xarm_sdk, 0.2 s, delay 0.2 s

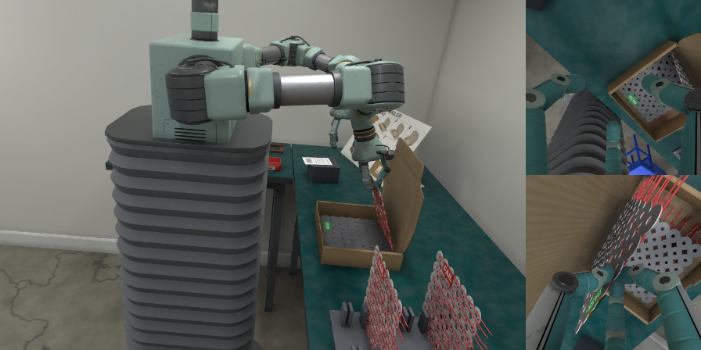R 516 97 197, 34 -1 -94, -94 2 -35, 0, tips 0 -6 145, 6 7 143, -4 7 146. L 442 310 250, 7 0 -100, 98 -18 7, 69, tips 0 43 147, 37 -21 147, -37 -21 147. Base. Camera 196 -945 661, -1 91 -41, 100 4 7
right.set_servo_cartesian([515.6, 96.7, 197.1, -159.8, 0.0, -91.4])
right.set_gripper_position(0)
right.move_thumb(0.0, -6.2, 145.0)
right.move_index(6.2, 7.2, 142.8)
right.move_middle(-3.6, 6.7, 145.7)
left.set_servo_cartesian([442.2, 310.5, 249.6, 176.2, -1.0, 79.7])
left.set_gripper_position(415)
left.move_thumb(0.0, 42.9, 146.8)
left.move_index(36.9, -21.5, 146.6)
left.move_middle(-36.8, -21.4, 146.6)
base.move(0.0, 0.0, 0.0)

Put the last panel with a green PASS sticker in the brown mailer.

right.set_servo_cartesian([516.3, 95.0, 197.7, -159.8, 0.1, -91.4])
right.set_gripper_position(237)
right.move_thumb(4.0, 25.9, 118.5)
right.move_index(-22.2, -12.5, 113.5)
right.move_middle(17.4, -26.3, 118.7)
left.set_servo_cartesian([442.1, 310.6, 249.6, 176.2, -1.0, 79.7])
left.move_thumb(0.0, 43.3, 146.5)
left.move_index(36.9, -21.0, 146.9)
left.move_middle(-37.3, -21.4, 146.9)
base.move(-0.1, 0.1, 0.0)
